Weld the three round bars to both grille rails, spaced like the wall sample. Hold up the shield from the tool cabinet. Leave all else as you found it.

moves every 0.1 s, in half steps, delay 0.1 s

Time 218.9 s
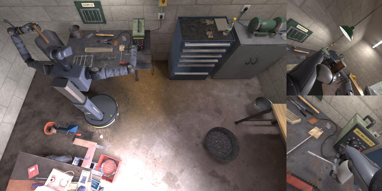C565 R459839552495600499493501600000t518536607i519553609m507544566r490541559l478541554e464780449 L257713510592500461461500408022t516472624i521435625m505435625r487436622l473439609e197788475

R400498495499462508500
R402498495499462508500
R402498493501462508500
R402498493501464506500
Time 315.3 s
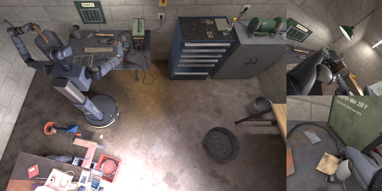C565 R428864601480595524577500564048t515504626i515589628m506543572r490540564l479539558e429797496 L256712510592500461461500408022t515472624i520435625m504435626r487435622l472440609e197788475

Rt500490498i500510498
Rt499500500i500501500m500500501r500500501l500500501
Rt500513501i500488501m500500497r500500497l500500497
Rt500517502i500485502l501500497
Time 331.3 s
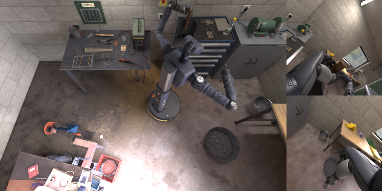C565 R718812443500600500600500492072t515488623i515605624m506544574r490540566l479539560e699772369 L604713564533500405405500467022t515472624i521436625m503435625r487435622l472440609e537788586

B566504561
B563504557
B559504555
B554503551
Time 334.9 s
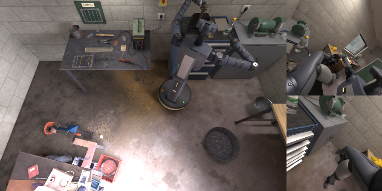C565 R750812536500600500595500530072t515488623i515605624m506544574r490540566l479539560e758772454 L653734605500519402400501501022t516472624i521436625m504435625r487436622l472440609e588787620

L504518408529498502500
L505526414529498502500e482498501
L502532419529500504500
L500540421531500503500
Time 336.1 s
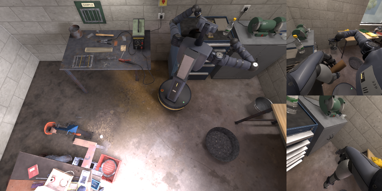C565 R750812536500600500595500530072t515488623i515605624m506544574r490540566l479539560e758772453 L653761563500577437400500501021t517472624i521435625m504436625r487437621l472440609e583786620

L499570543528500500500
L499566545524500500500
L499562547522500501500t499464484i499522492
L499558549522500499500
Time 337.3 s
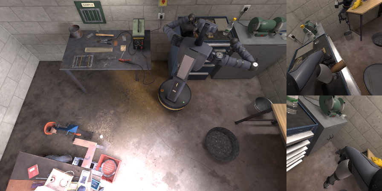C565 R750812536500600500595500530072t515488623i515605624m506544574r490540566l479539560e758772453 L653802592499598481400499500021t517471624i521434625m504435625r487436621l472440609e565799615

L499540531512500498500
L500538528512500500500
L500534524512500498500
L499532522510500498500
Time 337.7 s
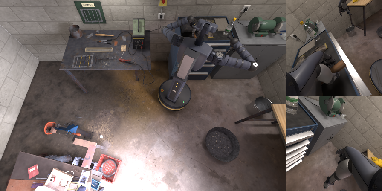C565 R750812536500600500595500530072t515488623i515605624m506544574r490540566l479539560e758772453 L653812600499600491400499500021t517471624i521434626m504435625r487436621l472440609e560803612

L499530520510500498500
L501528518510502498500
L500524514508502499500
L499514508504500497500
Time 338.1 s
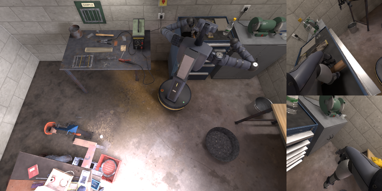C565 R750812536500600500595500530072t515488623i515605624m506544574r490540566l479539560e758772453 L653819604499600499400499501021t517471624i521434626m504435625r487436621l472440609e558805610

Lt497465485
hold
hold
L500506502t498482494i500512497m501506498r500502499
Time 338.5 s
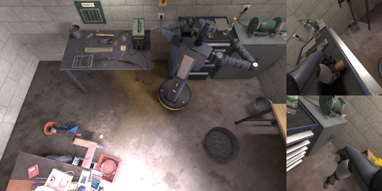C565 R750812535500600500595500530072t515488623i515605624m506544574r490540566l479539560e758772453 L653819605500600500400500500021t516471624i521434626m504435625r487436621l472440609e557805610

Lt501500500i500501500m500501500r500501500
Lt500501500i500499500m500499500r500499500l500498500
Lt500502500i500497500m500497500r500497500l500497500
Lt500503500i500496500m500496500r500495500l500496500
L498500500500500502500t499508500i500493500m500492500r500492500l500490500
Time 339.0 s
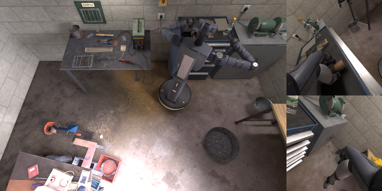C565 R750812536500600500595500530072t515488623i515605624m506544574r490540566l479539560e758772453 L653820605501600500400501500026t517474624i521432626m504433626r487434621l472437609e557805610

Lt499511500i500491500m500490500r500489500l500487501
L500498500500500500500t499508500l500487500
Lt499504500l500491500
L500500498
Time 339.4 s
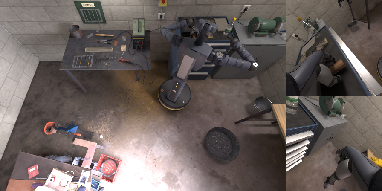C565 R750812536500600500595500530072t515488623i515605624m506544574r490540566l479539560e758772453 L653820605500600500400500500045t516483624i521423626m504423626r487423621l472424610e557805610

hold
hold
L500488500t500504500i500496499m500496499r500496500l500496500
L500468500
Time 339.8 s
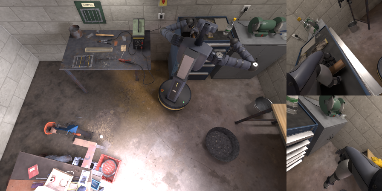C565 R750812536500600500595500530072t515488623i515605624m506544574r490540566l479539560e758772453 L653820605500600500400500500048t515484624i521422626m504422626r487422621l472419610e557805610

L499448494t500506500i500494500m500494500r500494500l500494500
L500432486t500510500i500491500m500490500r500490500l500492499
L502422475t500507500i499494500m500493500r500493500l501498500
L502418463t500512500i499488500m500488500r500488500l500491496
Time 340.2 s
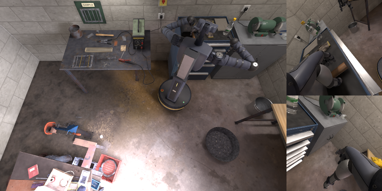C565 R750812536500600500595500530072t515488623i515605624m506544574r490540566l479539560e758772453 L653807603500600500400500500066t515494624i521413625m504412625r487412622l472410609e562799614

L500428460t500505500i500495500m500495500r500495500l500495498
L499444468t500511500i500489500m500489500r501489500l500492497
L499464480t500512499i500489499m500488500r501491500l499489495
L499484492
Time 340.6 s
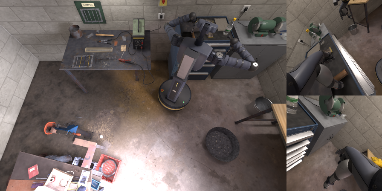C565 R750812536500600500595500530072t515488623i515605624m506544574r490540566l479539560e758772453 L653794596500600501400500500085t515503625i521403626m504404625r487403622l473405607e568793617

L500496498i500497499r500495500
Ll500498499
hold
hold
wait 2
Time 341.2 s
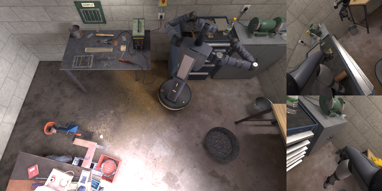C565 R750812536500600500595500530072t515488623i515605624m506544574r490540566l479539560e758772453 L653792595500600500400500500096t515512623i521395624m504394625r488393622l472395602e569792618

L500500502
hold
hold
hold
hold
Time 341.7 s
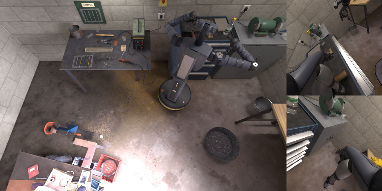C565 R750812536500600500595500530072t515488623i515605624m506544574r490540566l479539560e758772453 L653792595500600500400500500096t515512623i521395624m504394625r488393622l472395602e569792618

hold
hold
hold
hold
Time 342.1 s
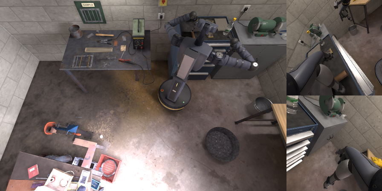C565 R750812536500600500595500530072t515488623i515605624m506544574r490540566l479539560e758772453 L653792595500600500400500500096t515512623i521395624m504394625r488393622l472395602e569792618

done
